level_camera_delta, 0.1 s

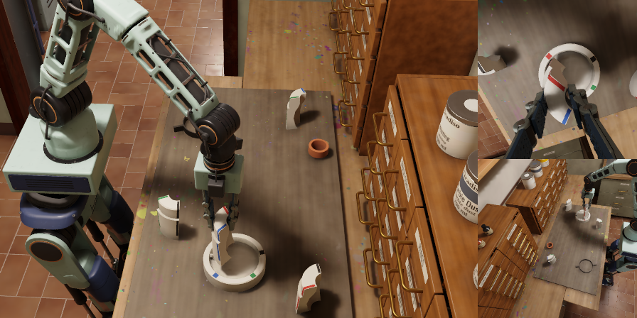R -39 1014 850, 0 100 0, 99 0 -15, 33. Base. Camera 1204, 0 70 72, 100 0 0

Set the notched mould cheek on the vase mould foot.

R495499499500500501467 B500500500
